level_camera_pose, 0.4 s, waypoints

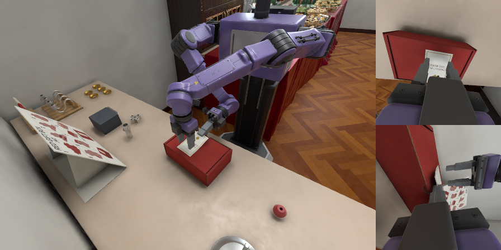R 13 523 519, -68 18 -72, -12 -98 -13, 0. L -49 495 454, 0 100 0, -72 0 70, 44. Base. Camera 1393, -6 67 74, 100 9 0
R503631380432518428488402487000 L488624363500600500428500570044 B500500500

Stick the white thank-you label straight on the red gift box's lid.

R503631380432518429488402487000 L488629363500600499428501569044
